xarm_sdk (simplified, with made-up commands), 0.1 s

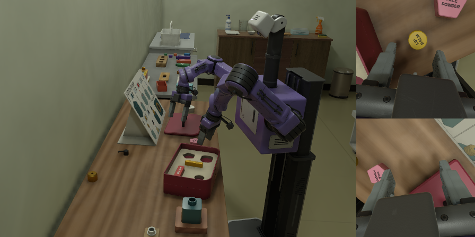R 405 -229 913, 22 19 -96, 65 -76 0, 70. L 307 -57 867, 18 -22 -96, -77 -64 0, 58. Base. Camera 724 1369 1617, -18 -90 -40, -98 19 3
right.set_servo_cartesian([405.0, -228.6, 912.7, -179.8, -17.0, 40.2])
right.set_gripper_position(634)
left.set_servo_cartesian([306.7, -57.1, 867.4, -180.0, -16.5, -50.3])
left.set_gripper_position(524)
base.move(0.0, 0.0, 0.0)

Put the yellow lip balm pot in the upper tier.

right.set_servo_cartesian([389.1, -277.0, 910.6, -179.9, -15.9, 37.6])
left.set_servo_cartesian([307.7, -64.9, 849.3, -180.3, -16.9, -50.3])
base.move(0.1, 0.0, 0.0)
